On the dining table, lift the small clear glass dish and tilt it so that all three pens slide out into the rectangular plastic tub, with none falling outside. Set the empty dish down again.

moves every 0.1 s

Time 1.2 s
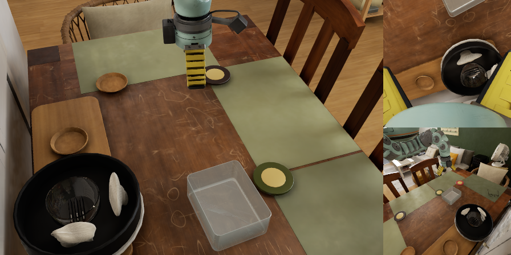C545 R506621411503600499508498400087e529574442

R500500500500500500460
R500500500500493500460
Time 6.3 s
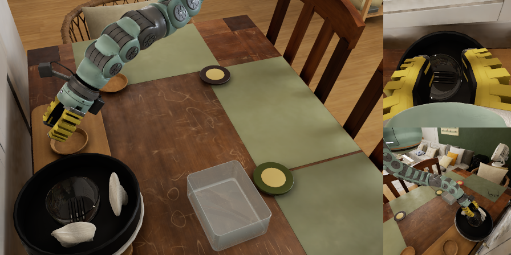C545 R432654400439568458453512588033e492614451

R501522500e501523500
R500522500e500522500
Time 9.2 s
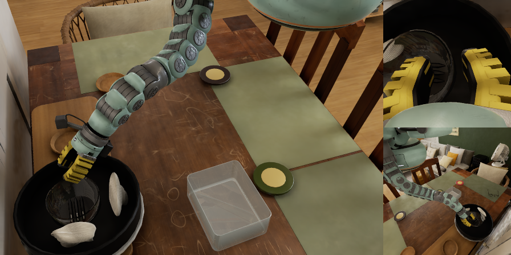C545 R432690399439568459453512588033e490648450

R494532494
R496527495
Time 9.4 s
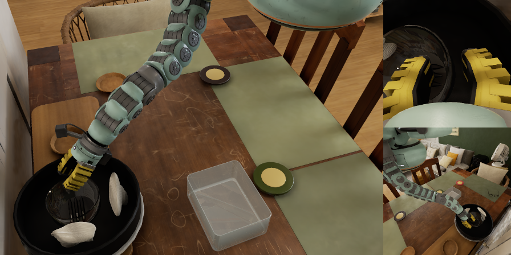C545 R431696398439568459453511588033e487649450

R497517497
R499508499
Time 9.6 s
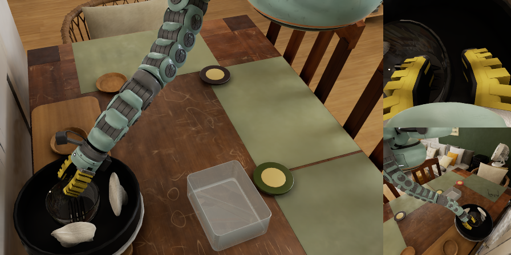C545 R430700397439568459453511588033e484649449

hold
hold
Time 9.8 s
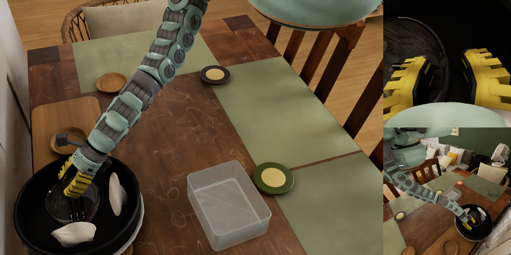C545 R430701397439568459453512588033e484649449

R500500500500500500466
hold
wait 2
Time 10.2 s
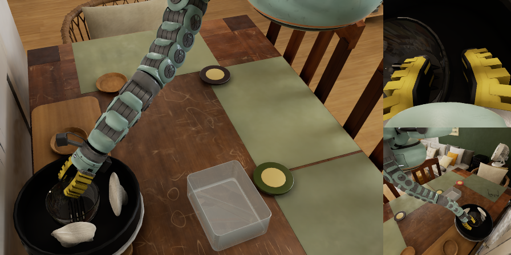C545 R430701397439568459453512588033e484649449

hold
hold
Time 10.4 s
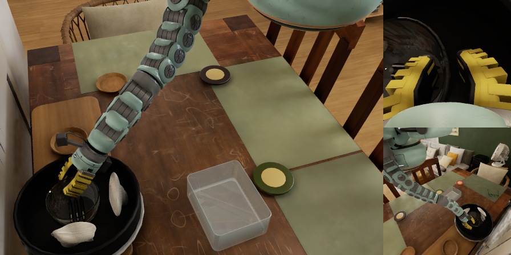C545 R430700397439568459453512588021e484649449

hold
hold
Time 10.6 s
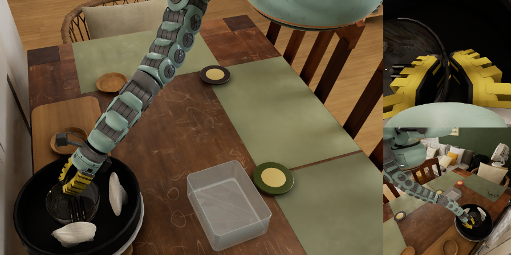C545 R430700397439568459453512588006e484649449

hold
hold
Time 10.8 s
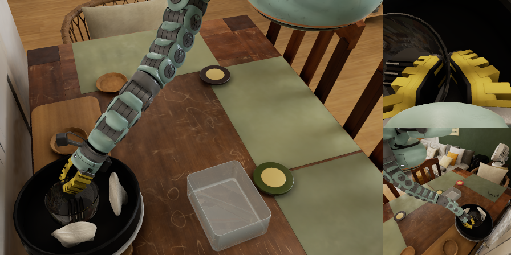C545 R430701397439568459453511588002e484649449

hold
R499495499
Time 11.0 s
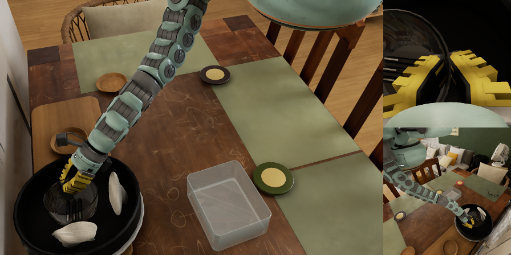C545 R430701397439568459453511588002e484649449

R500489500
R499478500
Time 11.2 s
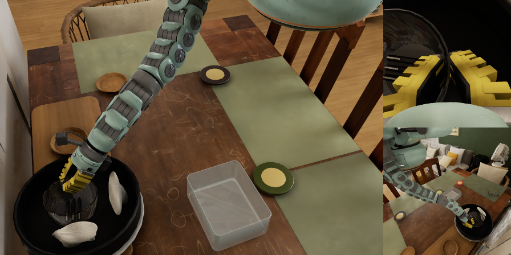C545 R430700397439568459453511588001e485649449

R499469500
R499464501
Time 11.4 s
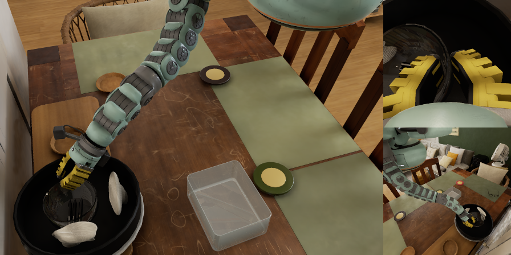C545 R430693397439567458453512588011e486648450

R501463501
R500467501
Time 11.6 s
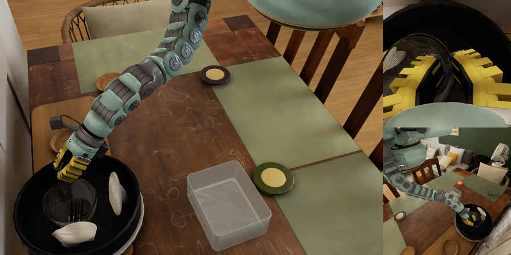C545 R430685397439568458453512588008e489646449

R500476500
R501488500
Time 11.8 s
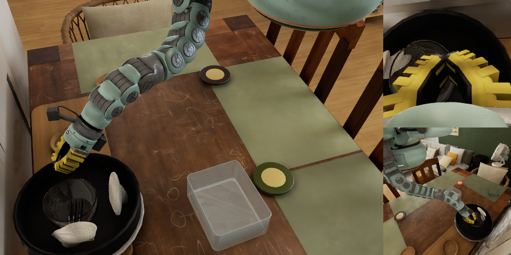C545 R430681397439568458453512588000e490644448

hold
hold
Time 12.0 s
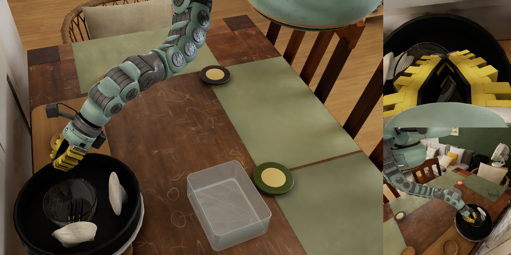C545 R430678397439568458453512587000e490643448

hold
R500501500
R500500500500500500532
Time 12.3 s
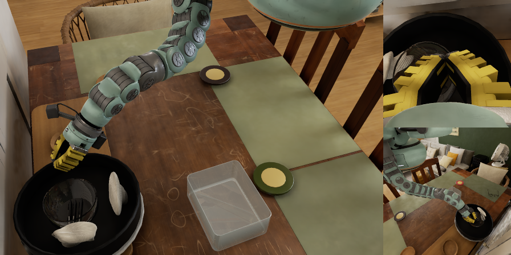C545 R430679397439568458453512588000e490643448

hold
hold
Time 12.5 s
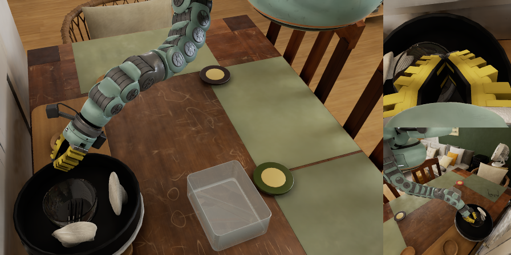C545 R430678397439568458453512588001e490643448

hold
hold
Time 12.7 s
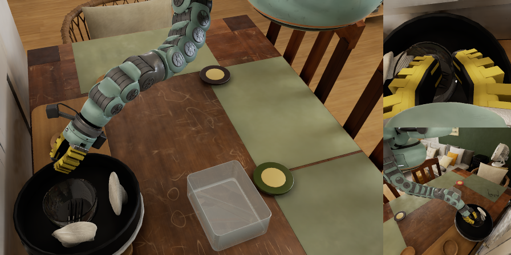C545 R430678397439568458453512588019e490643448

hold
hold
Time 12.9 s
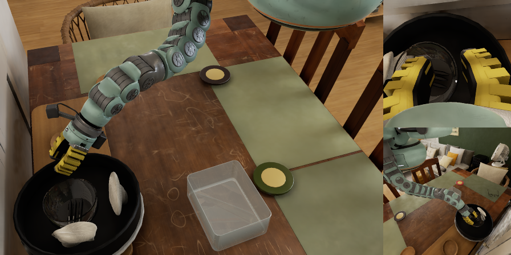C545 R430678397439568458453512588032e490643448

hold
R501502500
